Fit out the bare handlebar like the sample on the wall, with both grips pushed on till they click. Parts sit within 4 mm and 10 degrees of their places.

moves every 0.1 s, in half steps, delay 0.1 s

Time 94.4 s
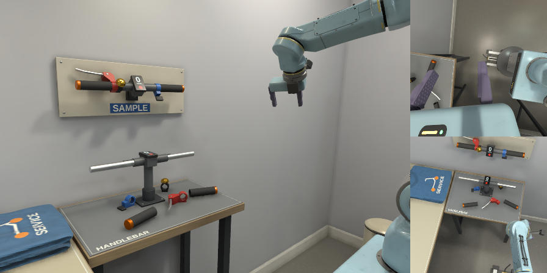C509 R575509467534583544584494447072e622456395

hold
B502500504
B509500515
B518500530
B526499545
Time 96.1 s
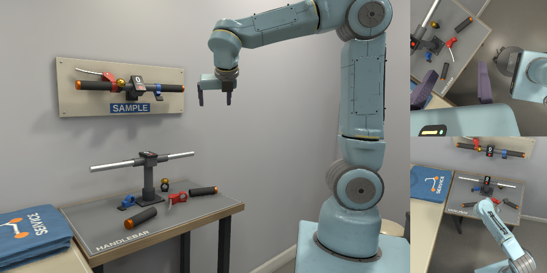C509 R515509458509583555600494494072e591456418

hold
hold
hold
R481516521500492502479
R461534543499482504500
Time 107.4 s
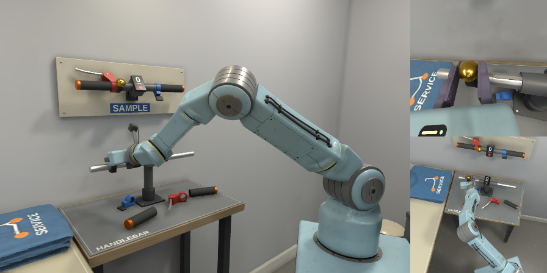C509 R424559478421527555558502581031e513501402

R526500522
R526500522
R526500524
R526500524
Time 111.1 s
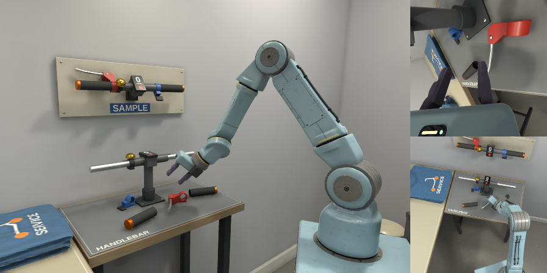C509 R477583482432573508572565526046e551476456

R510546502468506498500e524542584
R498546498472506498500
R492536498480504498500
hold
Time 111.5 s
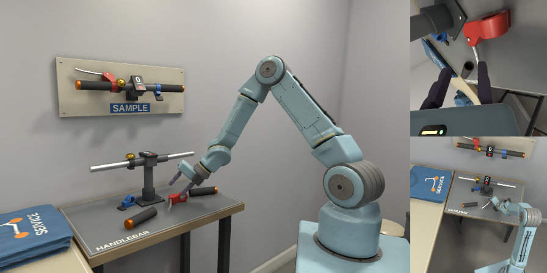C509 R479593482434575494574567507046e555484474

R500502498498500500500
hold
hold
R486516499500500500480
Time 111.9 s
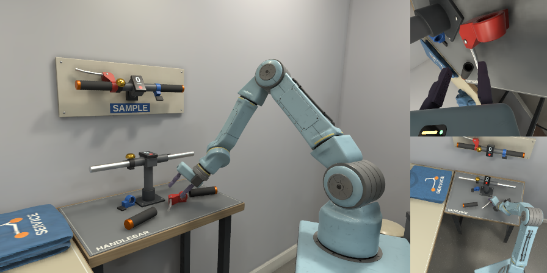C509 R478594482434575493574567505046e555487478

R472530496
R468532496
R476524497502500500500
R480516498
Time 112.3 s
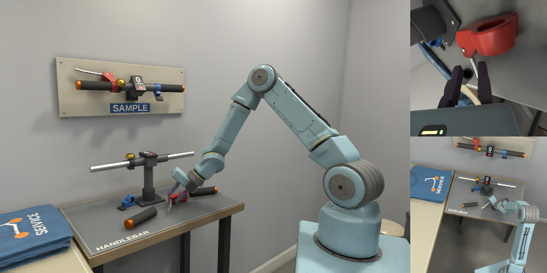C509 R473599481434575493574567505026e550491478

R480510498
R488502500
hold
hold
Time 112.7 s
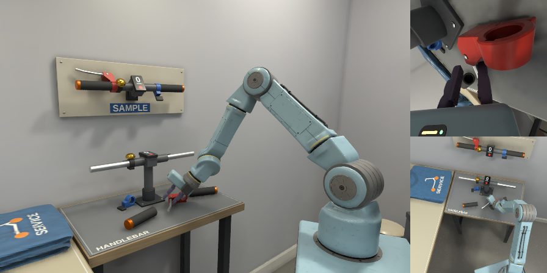C509 R470601481434575493574567506026e546493477

hold
R500500500500500502474
hold
hold
hold
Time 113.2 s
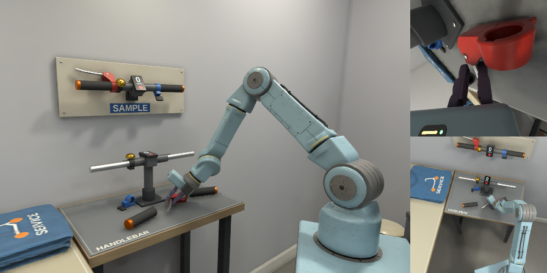C509 R470601481433574493574567506009e545493477

hold
hold
hold
hold
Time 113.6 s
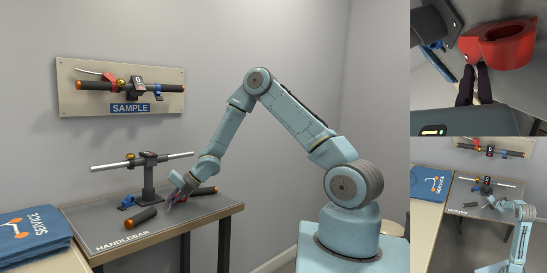C509 R470601481433574493574567506007e545493477

R493490496499502504500
R478470487500506510500
R458456475500508520500
R440456463500508531500
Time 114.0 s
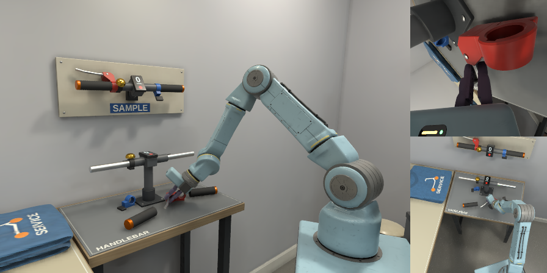C509 R466597479429570495570572503007e545492475

R429466459501508535500
R422472453501510535500
R418474451499514535500
R416476450499516533500
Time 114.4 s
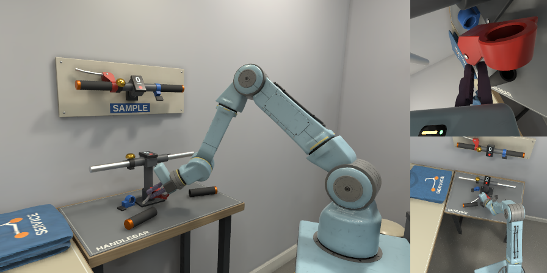C509 R450590469413550500550587499007e536492466

R414478450500516531500e444534464
R412480449500518531500
R412480451498522528500
R412478451499526526500
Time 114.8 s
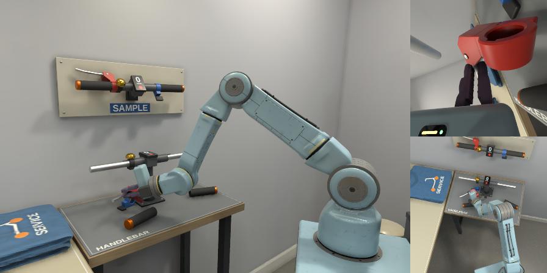C509 R432585459405529512528596493007e523499457

R411474455499528524500
R412472462498530520500
R413468468499532516500e456542434
R417466475500534512500e460544437
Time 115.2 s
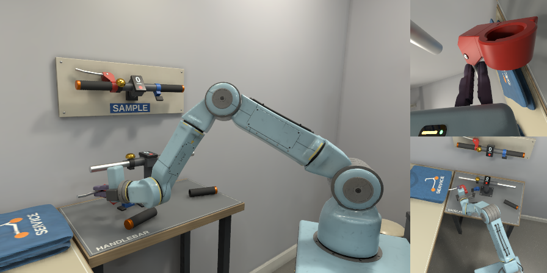C509 R412579450406513532510599488007e512507443

R425464489498536508500e466542438
R431460496499536506500e469544443
R440458506500536502500
R449456518500534498500
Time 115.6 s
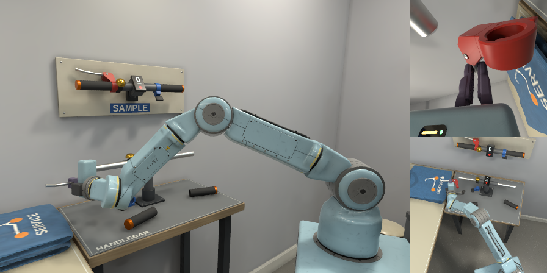C509 R396571448417508556501599487007e504517430

R456454524501532496500
R469458530501528496500
R479460534500526498500
R490464541500526498500
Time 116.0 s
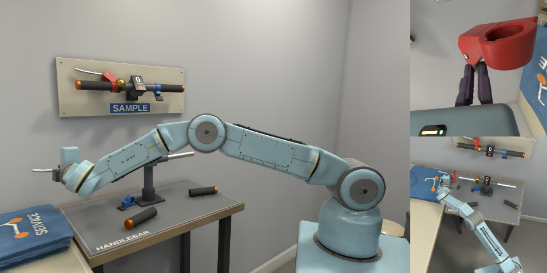C509 R388562453433510573501599487007e499528423

R504474540502524500500
R508482530502516502500
R503490513502508502500
R502498502
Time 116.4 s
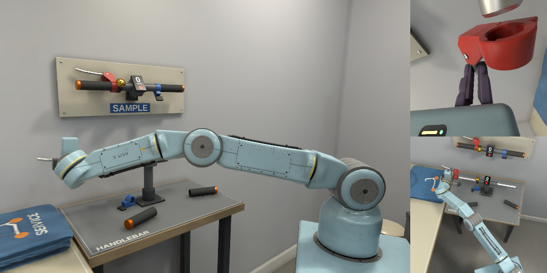C509 R388557460444510583498599487007e497537422

hold
hold
R502498502
R505498505502498500500
